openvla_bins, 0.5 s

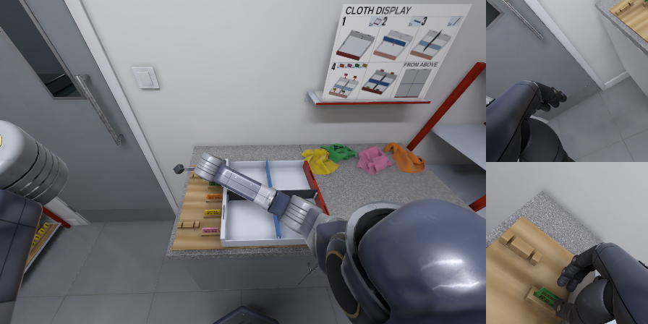R -121 66 750, 0 66 75, -5 -75 66, 15, tips 15 32 123, 23 63 125, 6 63 125, -10 40 66, -21 39 60. L -487 246 294, 1 72 70, 11 69 -71, 96, tips 15 12 123, 21 -106 124, 4 -106 125, -13 -107 122, -28 -104 102. Base. Head -26 44. Camera 646, 0 -71 -70

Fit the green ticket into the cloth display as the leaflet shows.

128 133 133 128 128 128 53 128 128 128 128 128 128 128 127 128 128 128 128 128 128 128 128 128 128 128 128 128 255 128 128 128 128 128 128 128 128 128 128 128 128 128 128 128 128 128 128 128 128
